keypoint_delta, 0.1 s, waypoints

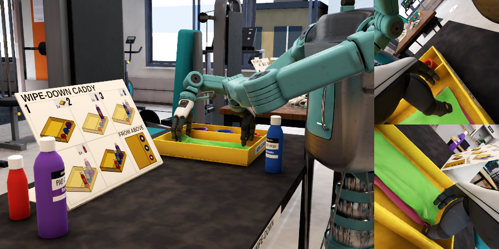R -14 346 1480, -1 100 -1, -46 -2 -89, 56, tips 15 12 124, 21 83 125, 4 82 125. L 206 331 1374, 0 100 2, -40 2 -92, 59, tips 15 -10 125, 21 -83 125, 4 -83 125. Base. Camera 384, 0 20 98, 100 0 0

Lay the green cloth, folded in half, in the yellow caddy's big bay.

R500481499503499506497499494t500496500i500501500m500502500 L496441492498499496502499504t500500500i500499500m500497500 B500499500
